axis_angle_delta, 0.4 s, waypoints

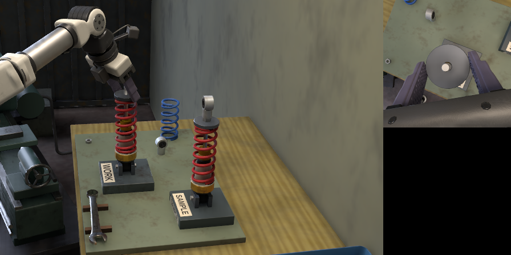R 675 22 265, 37 33 -87, 67 -74 0, 57. Base. Camera 709 -1298 798, 9 90 -43, 100 -8 5

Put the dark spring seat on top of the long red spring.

position: 0.0 0.0 0.1; rotation: -0.41 0.91 0.03 0.2; gripper: 7.7
base: 0.0 0.0 0.0
